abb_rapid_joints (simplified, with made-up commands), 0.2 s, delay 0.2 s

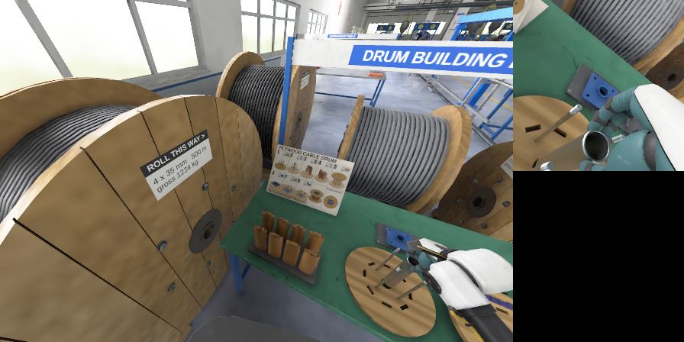R joints -10 52 117 27 -68 42, 418 -434 983, 0 0 -100, 95 -31 0, 28, tips 15 25 124, 24 69 125, 6 68 125, -10 42 56, -22 42 51. Torso joints 450. Base. Head 12 39. Camera 75 11 1564, 76 16 -63, 21 -98 0
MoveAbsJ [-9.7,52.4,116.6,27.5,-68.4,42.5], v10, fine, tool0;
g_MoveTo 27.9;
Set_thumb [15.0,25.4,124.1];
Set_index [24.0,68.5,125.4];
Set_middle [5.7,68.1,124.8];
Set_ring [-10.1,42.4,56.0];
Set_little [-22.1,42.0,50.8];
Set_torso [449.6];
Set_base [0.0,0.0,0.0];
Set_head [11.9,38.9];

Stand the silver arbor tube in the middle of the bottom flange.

MoveAbsJ [-10.5,51.4,115.3,27.0,-66.3,42.0], v30, fine, tool0;
g_MoveTo 13.0;
Set_thumb [18.9,52.5,115.1];
Set_index [21.2,52.5,120.5];
Set_middle [5.5,55.2,119.7];
Set_ring [-10.1,43.2,56.0];
Set_little [-21.7,42.1,50.7];
Set_base [0.0,0.1,0.0];
